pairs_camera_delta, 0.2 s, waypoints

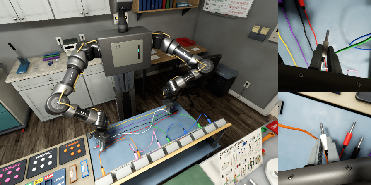R -262 385 922, -9 94 33, -83 -26 49, 12. L 240 155 1089, 10 83 55, 0 55 -84, 13. Base. Camera 944, -1 -77 -64

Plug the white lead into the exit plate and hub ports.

R: position x=+13 y=-8 z=-18 rotation rx=+4.2 ry=+3.4 rz=-11.7 grip=-12 | L: position x=-95 y=-5 z=-56 rotation rx=-8.8 ry=-11.0 rz=+11.9 grip=-12 | base forward=+0 left=+0 turn_left=+0.0
